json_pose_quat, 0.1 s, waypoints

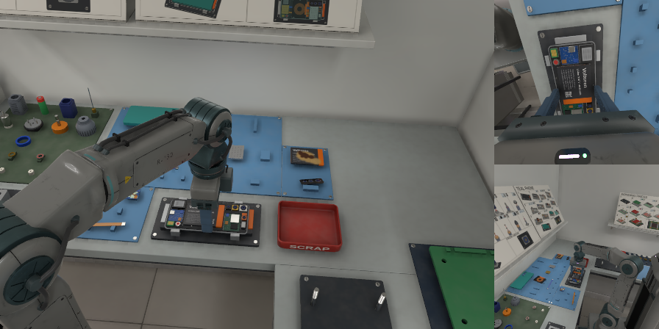R 303 -221 28, 0 0 -100, 98 -18 0, 68. Base. Camera -253 -221 666, 73 -9 -67, -10 -99 3
{"arm": {"position": [0.303, -0.221, 0.028], "rotation": [0.002, 0.768, 0.641, 0.001], "gripper": 0.068}, "base": [0.000, 0.000, 0.000]}

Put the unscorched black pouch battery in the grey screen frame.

{"arm": {"position": [0.303, -0.221, 0.034], "rotation": [-0.001, 0.767, 0.642, -0.002], "gripper": 0.062}, "base": [0.000, 0.000, -0.001]}
